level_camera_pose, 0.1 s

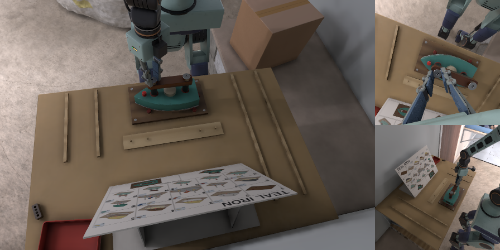R -64 598 469, 1 100 0, 68 0 74, 22. Base. Camera 747, 7 89 46, 100 -7 0
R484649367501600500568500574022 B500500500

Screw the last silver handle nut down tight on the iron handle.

R484649367501600500569500573034
